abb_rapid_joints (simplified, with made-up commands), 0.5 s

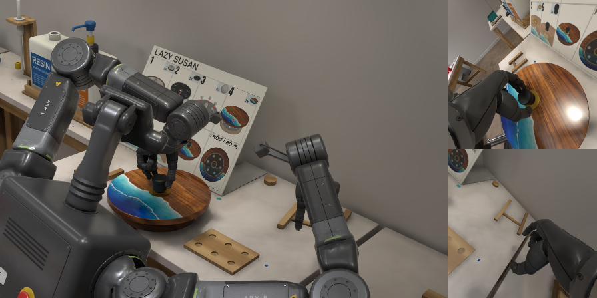R joints 132 55 -75 109 87 -85 37, 572 -208 128, 0 1 -100, 95 32 1, 47, tips 15 4 123, 15 89 124, 6 43 74, -10 40 66, -22 39 60. L joints 161 22 -112 109 121 -112 164, 460 150 93, 0 0 -100, 2 -100 0, 43, tips 15 -18 124, 24 -75 125, 6 -76 125, -10 -40 66, -22 -39 59. Torso joints 48. Camera -443 -940 890, 64 63 -45, 72 -69 7
T_ROB_R: MoveAbsJ [132.0,55.2,-74.6,108.6,87.3,-84.5,37.1], v10, fine, tool0;
T_ROB_R: g_MoveTo 47.5;
T_ROB_R: Set_thumb [14.8,4.0,123.0];
T_ROB_R: Set_index [15.3,89.4,124.0];
T_ROB_R: Set_middle [6.1,43.5,74.2];
T_ROB_R: Set_ring [-10.0,40.3,66.0];
T_ROB_R: Set_little [-21.6,39.1,59.6];
T_ROB_L: MoveAbsJ [161.0,22.0,-112.2,109.4,120.7,-112.0,164.3], v10, fine, tool0;
T_ROB_L: g_MoveTo 42.8;
T_ROB_L: Set_thumb [15.4,-17.8,124.1];
T_ROB_L: Set_index [23.7,-75.2,125.0];
T_ROB_L: Set_middle [6.2,-75.9,124.9];
T_ROB_L: Set_ring [-9.8,-40.2,65.6];
T_ROB_L: Set_little [-21.6,-39.3,59.3];
Set_torso [48.4];

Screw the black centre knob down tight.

T_ROB_R: g_MoveTo 47.3;
T_ROB_R: Set_thumb [14.3,3.9,123.3];
T_ROB_R: Set_index [15.2,89.6,124.0];
T_ROB_R: Set_middle [6.1,43.2,74.3];
T_ROB_R: Set_ring [-10.2,40.5,66.1];
T_ROB_R: Set_little [-21.4,39.1,59.7];
T_ROB_L: MoveAbsJ [160.9,23.0,-110.6,111.8,117.2,-111.5,158.9], v20, fine, tool0;
T_ROB_L: g_MoveTo 35.0;
T_ROB_L: Set_thumb [15.0,-23.1,124.2];
T_ROB_L: Set_index [23.8,-74.7,125.0];
T_ROB_L: Set_middle [6.2,-74.3,125.0];
T_ROB_L: Set_ring [-9.8,-40.2,65.3];
T_ROB_L: Set_little [-21.5,-39.3,59.0];
